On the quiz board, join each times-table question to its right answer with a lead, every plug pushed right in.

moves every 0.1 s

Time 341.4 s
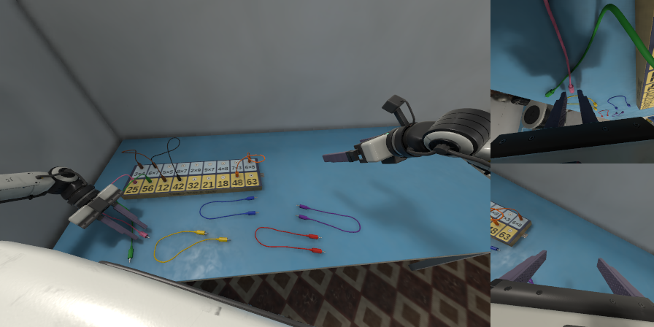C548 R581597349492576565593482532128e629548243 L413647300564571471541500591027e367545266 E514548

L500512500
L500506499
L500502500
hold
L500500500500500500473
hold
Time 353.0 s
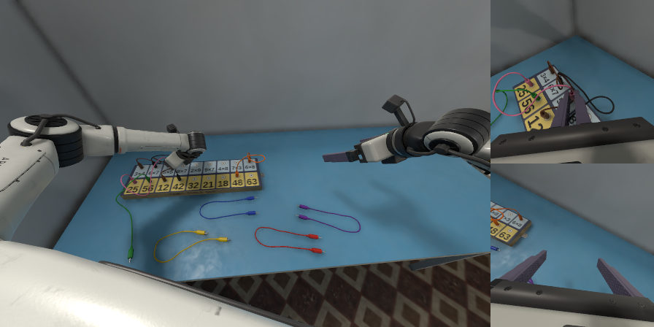C548 R581597349492576565593482532128e628548243 L416638372434569530542501591012e408556311 E514548

L501508496498501497500
L502511495
L502512495
L501513495497500498500
L501514495
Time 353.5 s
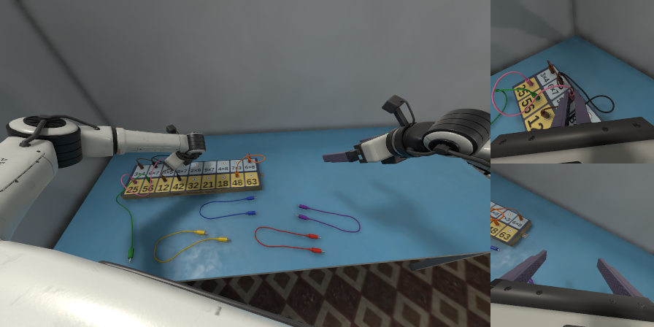C548 R581597349492576565593482532128e628548243 L416638372434569531543500590012e408556311 E514548

hold
hold
L500513496
L500512497
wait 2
L499512497
L499513497
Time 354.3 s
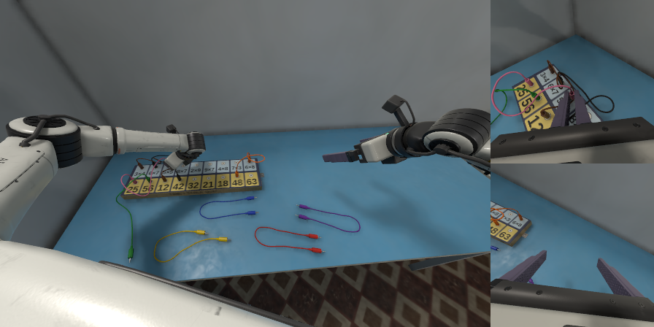C548 R581597349492576565593482532128e628548243 L416638372435569531543500590012e408556311 E514548

hold
hold
hold
L500505499498500499500
L500500500499500500500
L500497501500500499500
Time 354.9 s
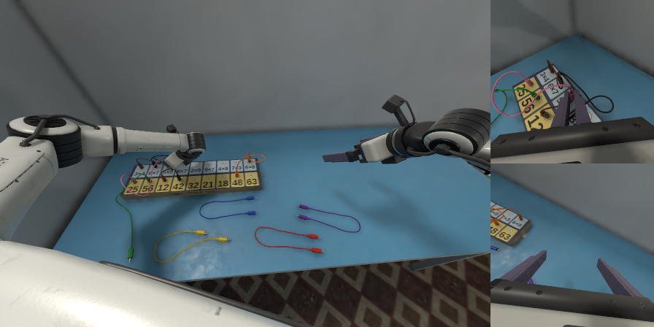C548 R581597349492576565593482532128e629548243 L416638371435569530543501590012e408556310 E514548

L499494502
L499493502
L500491502
L500492501
L501495500
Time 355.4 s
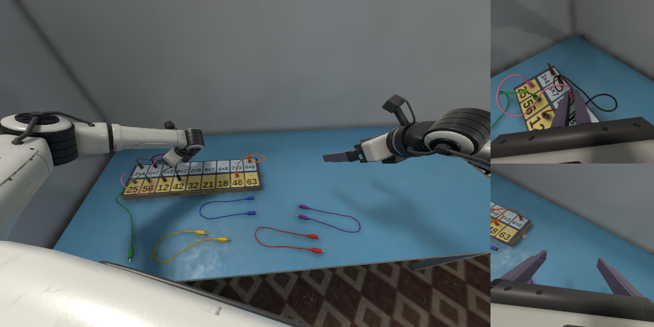C548 R581597349492576565593482532128e628548243 L416635372435570530543500590012e407554310 E514548

L500497499
L500494499
L502490498
L504485498500500502500
L505479497500499512500
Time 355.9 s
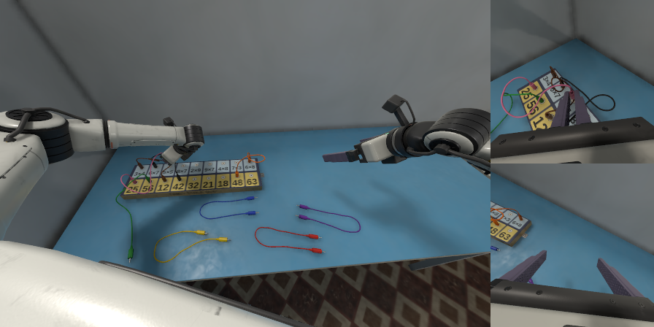C548 R581597349492576565593482532128e629548243 L417631371435569531543500590012e406552310 E514548

L508475497500499522500e537499516
L510476497500500525500e545497517
L510477496500500524500e543499513
L509480496500500521500e536503508
L509484496500500517500
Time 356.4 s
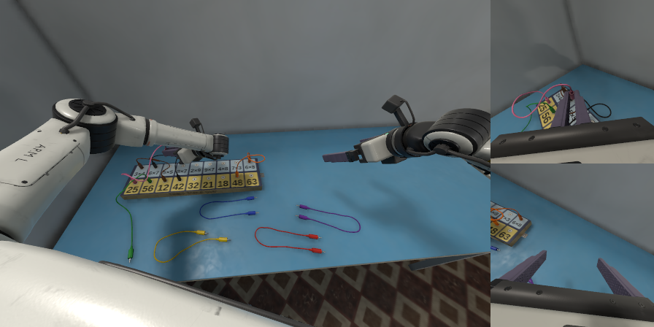C548 R581597349492576565593482532128e629548243 L422618369412537531539518590012e426552317 E514548

L507488497500500512500
L504493498500500508500
L502497499
hold
hold
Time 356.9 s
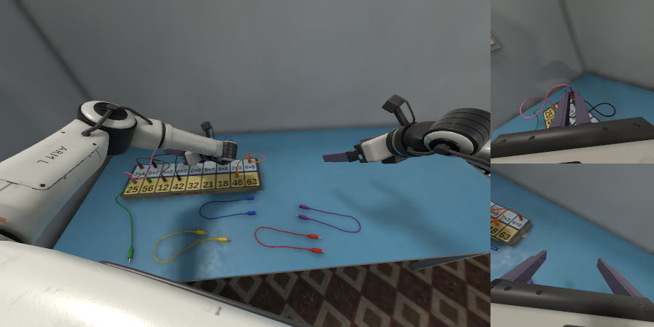C548 R581597349492576565593482532128e629548243 L424614368408525531536523590012e433553318 E514548

hold
hold
hold
hold
hold
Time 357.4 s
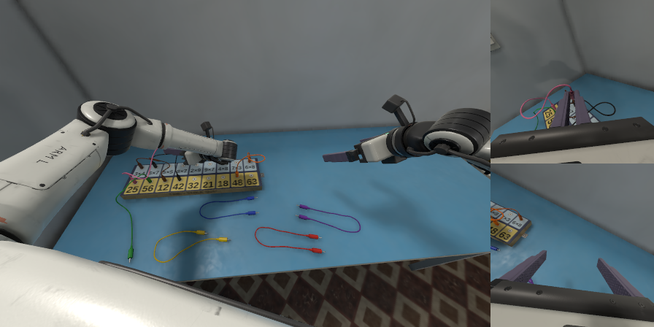C548 R581597349492576565593482532128e629548243 L424614368408525531536523590012e433553318 E514548

hold
L499502501500500492500
L499503502500500484500
L499504503500500478500
L499506503500500476500
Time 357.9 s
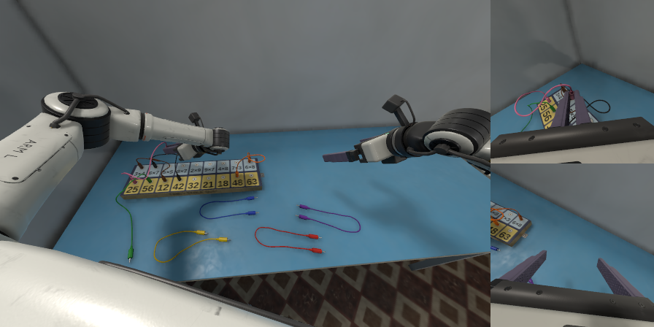C548 R581597349492576565593482532128e629548243 L423616369418547531541513590012e423549317 E514548

L499506503500500476500
L499505503500500478500
L499508502500500484500
L500512502500500491500
L500518501499500496500
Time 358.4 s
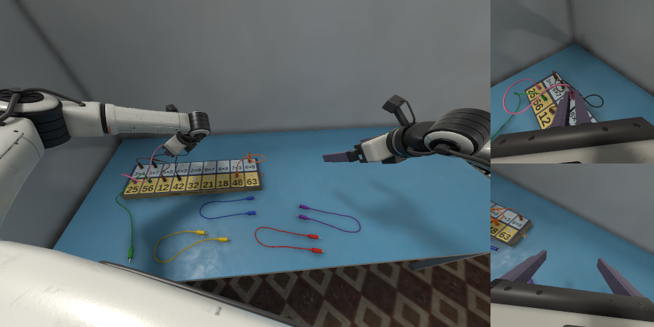C548 R581597349492576565593482532128e629548243 L423621371435570531543500590012e408545312 E514548

L500523500
L500526500
L500526500
L500522500
L499516500
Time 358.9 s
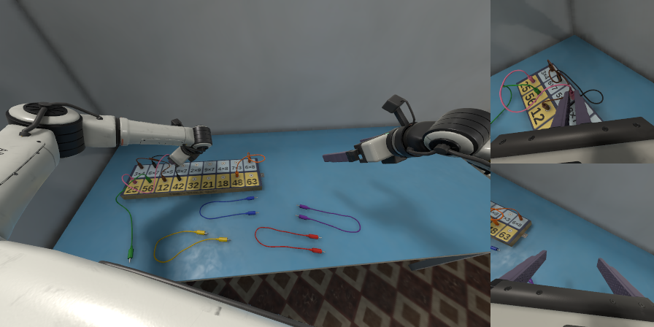C548 R581597349492576565593482532128e629548243 L423634371435570530543500590012e411551313 E514548

L493508501
L487502502
L481500502
L480500503
L490499502
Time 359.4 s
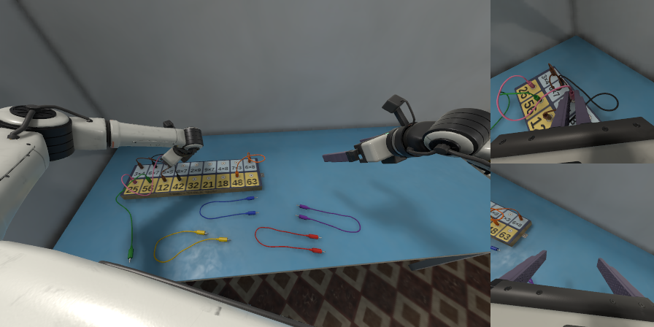C548 R581597349492576565593482532128e629548243 L415635372436570530543500590012e407551311 E514548

L501498500
hold
hold
hold
hold
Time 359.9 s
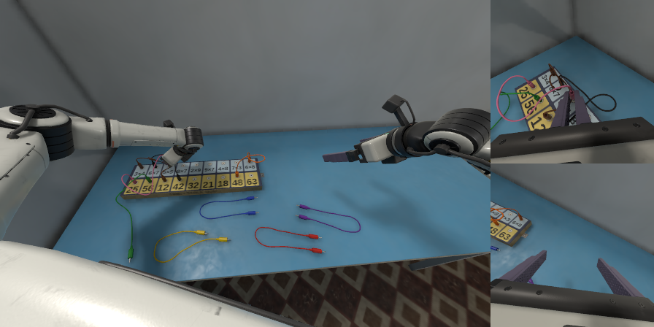C548 R581597349492576565593482532128e629548243 L416635372436570530543500590012e407551311 E514548

hold
hold
hold
hold
hold
